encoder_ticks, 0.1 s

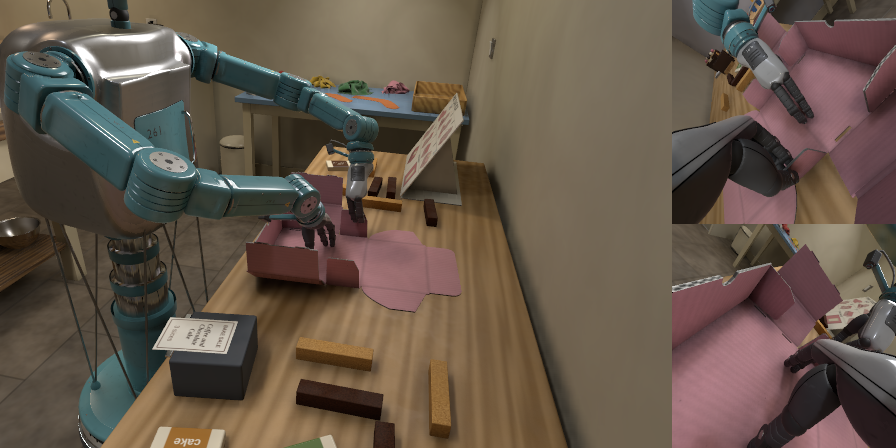R joints 74 22 -93 78 88 -38 -38, 512 -7 15, 15 1 -99, 9 100 2, 96, tips 15 -13 123, 21 106 124, 4 107 125. L joints 77 27 -81 67 90 -59 -52, 575 129 59, 12 18 -98, -11 98 17, 0, tips 15 -37 124, 21 -51 125, 4 -52 126. Torso joints 322. Base. Camera 729 -913 576, -17 87 -46, 97 22 5
2894,2297,984,2931,3047,1619,1613,96,15,-13,123,21,106,124,4,107,125,2921,2357,1126,2815,3071,1375,1454,0,15,-37,124,21,-51,125,4,-52,126,322,0,0,2048

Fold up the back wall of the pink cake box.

2894,2287,977,2919,3041,1612,1620,96,16,-10,124,21,106,124,4,107,126,2921,2357,1127,2814,3072,1374,1453,0,18,-61,114,20,-37,118,4,-43,121,322,0,0,2048
